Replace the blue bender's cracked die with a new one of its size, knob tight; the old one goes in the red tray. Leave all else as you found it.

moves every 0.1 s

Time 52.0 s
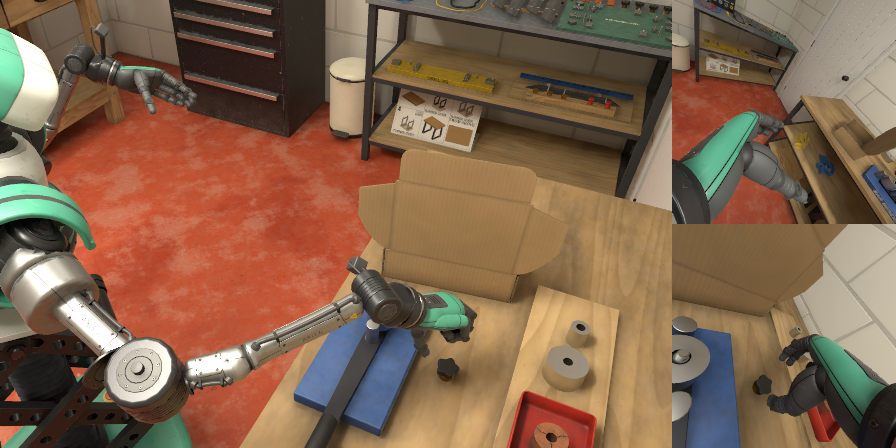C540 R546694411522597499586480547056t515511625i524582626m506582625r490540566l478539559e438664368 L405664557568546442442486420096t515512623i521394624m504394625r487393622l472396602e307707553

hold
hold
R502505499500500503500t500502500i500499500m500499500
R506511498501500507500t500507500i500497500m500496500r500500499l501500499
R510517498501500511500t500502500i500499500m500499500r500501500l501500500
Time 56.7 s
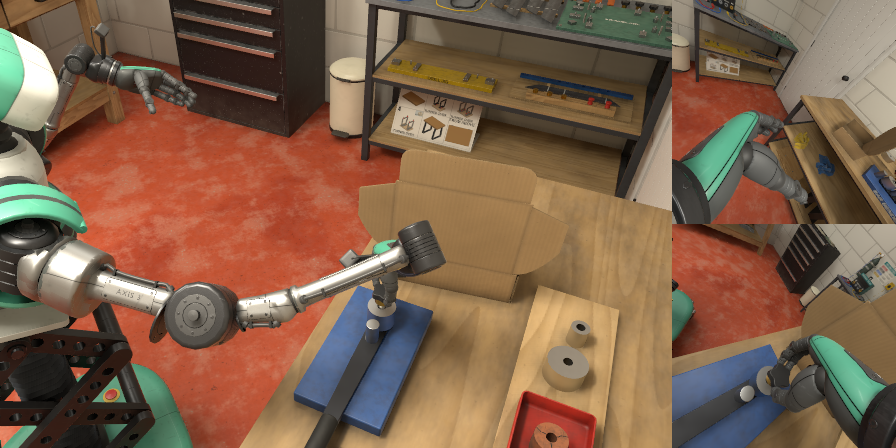C540 R522687433500600500482500598032t515524624i524572625m507570625r490542556l478542551e452661394 L405664557568546442442486420096t515512623i521394624m504394625r487393622l472396602e307707553

R500504500e499499497
R499504500
R499503499
R500502499
R500501500
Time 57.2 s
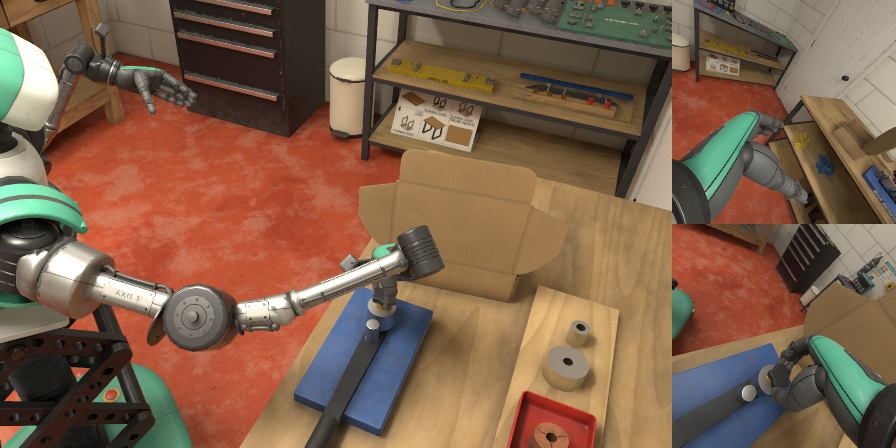C540 R522689433500600500482500598032t515523624i524571625m507570625r490542556l478542551e452661393 L405664557568546442442486420096t515512623i521394624m504394625r487393622l472396602e307707552

hold
hold
R499500499500521500500
R499501499500541500500
R498501499500551500500t503517496r500501500
